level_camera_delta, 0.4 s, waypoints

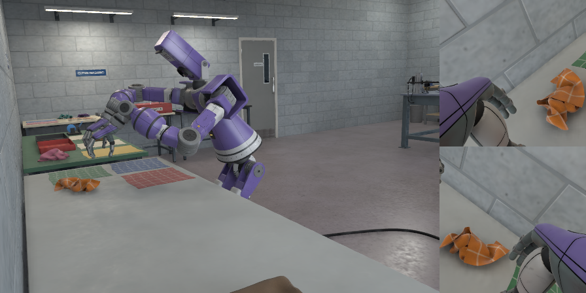R -613 285 1716, -4 99 -10, -81 -9 -58, 51, tips 15 14 125, 21 80 125, 4 80 125, -13 80 121. L -513 285 1488, -11 99 3, 94 9 32, 51, tips 15 -14 124, 21 -80 125, 4 -80 125, -13 -81 122. Base. Camera 1257, -1 18 98, 100 5 0

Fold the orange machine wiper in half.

R500500500500500500501t500501500i500500500m500499500r500500500 L484525556497460531501t500500500i500500500m500501500r500501500 B500500500
